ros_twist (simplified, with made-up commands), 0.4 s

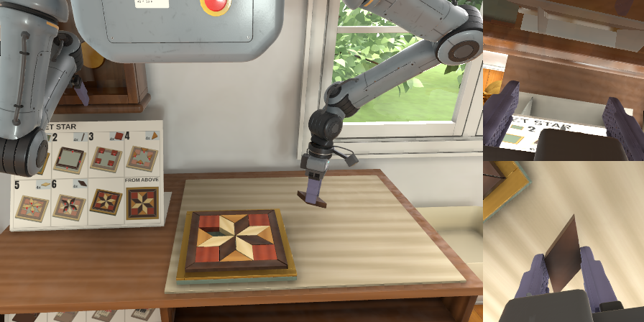R 188 -311 77, -6 9 -99, 90 -42 -9, 37. L 335 381 323, 56 0 -83, 0 -100 0, 94. Base. Camera -678 -65 595, 90 -5 -42, -5 -100 0

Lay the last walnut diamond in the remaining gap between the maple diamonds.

right_twist: {linear: {x: -0.098, y: 0.246, z: 0.000}, angular: {x: -0.08, y: -0.07, z: 0.41}}
right_gripper: {position: 0.029}
left_twist: {linear: {x: 0.000, y: 0.000, z: 0.000}, angular: {x: 0.00, y: 0.00, z: 0.00}}
left_gripper: {position: 0.094}
cmd_vel: {linear: {x: 0.000, y: 0.000}, angular: {z: 0.000}}
